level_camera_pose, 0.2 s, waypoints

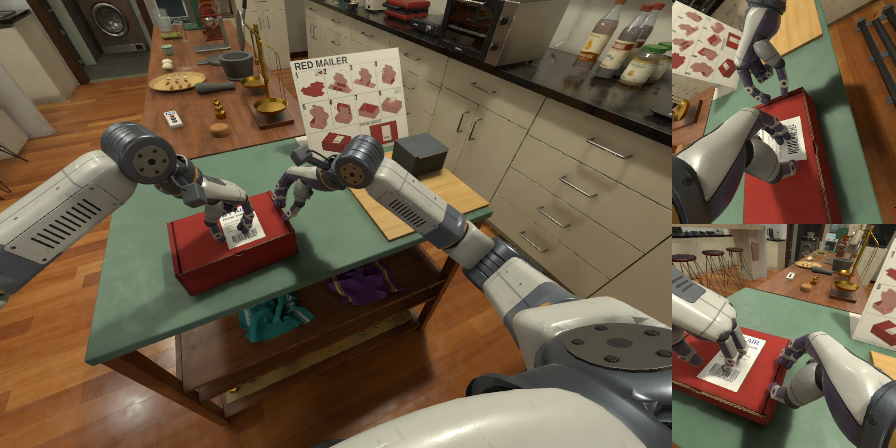R -116 414 446, -49 84 -21, -47 -5 88, 31, tips 19 24 124, 24 70 125, 6 70 125, -10 40 66, -21 39 60. L -213 412 375, -11 99 -12, -66 -16 -74, 32, tips 15 -23 125, 24 -71 126, 7 -70 126, -10 -40 66, -22 -39 59. Base. Camera 1288, 0 72 69, 100 0 0
R471604362451584479453495588031t500500500i500500500m500500500r500500500l500500500 L447603344489599488434484426032t500500500i500500500m500500500r500500500l500500500 B500500500

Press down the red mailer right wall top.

R471606362451585479453494588031t492500500 L451604341489598487434483427032i501499500m500500499r500500499l500500499
